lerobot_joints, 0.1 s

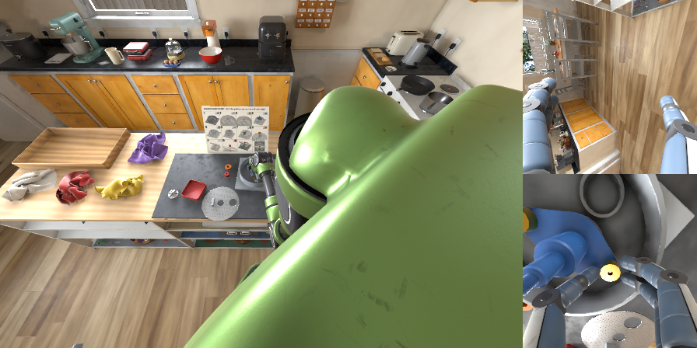R joints 41 -1 97 16 -60 154, 431 -491 71, -1 1 -100, -95 33 1, 27, tips 0 -22 145, 12 21 146, -12 22 147. L joints 30 -18 140 0 -107 0, 408 408 266, 71 41 -57, -49 -28 -82, 126, tips 0 75 145, 12 -74 147, -12 -74 147. Torso joints 768. Base. Head -54 56. Camera 74 -58 922, 33 -45 -83, -81 -59 0
{"right_j1.pos": 41.2, "right_j2.pos": -0.5, "right_j3.pos": 96.9, "right_j4.pos": 16.3, "right_j5.pos": -60.2, "right_j6.pos": 154.5, "right_grip.pos": 21, "right_thumb_x.pos": 0.0, "right_thumb_y.pos": -22.4, "right_thumb_z.pos": 145.5, "right_index_x.pos": 11.5, "right_index_y.pos": 21.2, "right_index_z.pos": 146.3, "right_middle_x.pos": -11.5, "right_middle_y.pos": 21.6, "right_middle_z.pos": 146.8, "left_j1.pos": 29.7, "left_j2.pos": -17.5, "left_j3.pos": 139.7, "left_j4.pos": -0.1, "left_j5.pos": -106.8, "left_j6.pos": 0.3, "left_grip.pos": 100, "left_thumb_x.pos": 0.0, "left_thumb_y.pos": 75.2, "left_thumb_z.pos": 145.4, "left_index_x.pos": 11.5, "left_index_y.pos": -74.1, "left_index_z.pos": 146.5, "left_middle_x.pos": -11.5, "left_middle_y.pos": -74.1, "left_middle_z.pos": 146.5, "t1.pos": 768.3, "forward.pos": 0.0, "left.pos": 0.0, "turn_left.pos": 0.0, "pan.pos": -53.8, "tilt.pos": 55.8}

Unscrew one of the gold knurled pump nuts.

{"right_j1.pos": 40.0, "right_j2.pos": -1.2, "right_j3.pos": 97.6, "right_j4.pos": 11.6, "right_j5.pos": -57.7, "right_j6.pos": 161.7, "right_grip.pos": 22, "right_thumb_x.pos": 0.0, "right_thumb_y.pos": -23.4, "right_thumb_z.pos": 145.5, "right_index_x.pos": 11.5, "right_index_y.pos": 22.2, "right_index_z.pos": 146.3, "right_middle_x.pos": -11.5, "right_middle_y.pos": 21.8, "right_middle_z.pos": 146.7, "left_j1.pos": 29.7, "left_j2.pos": -17.5, "left_j3.pos": 139.7, "left_j4.pos": -0.1, "left_j5.pos": -106.8, "left_j6.pos": 0.2, "left_grip.pos": 100, "left_thumb_x.pos": 0.0, "left_thumb_y.pos": 75.2, "left_thumb_z.pos": 145.4, "left_index_x.pos": 11.5, "left_index_y.pos": -74.1, "left_index_z.pos": 146.5, "left_middle_x.pos": -11.5, "left_middle_y.pos": -74.1, "left_middle_z.pos": 146.5, "t1.pos": 768.3, "forward.pos": 0.0, "left.pos": 0.0, "turn_left.pos": 0.0, "pan.pos": -53.7, "tilt.pos": 55.8}
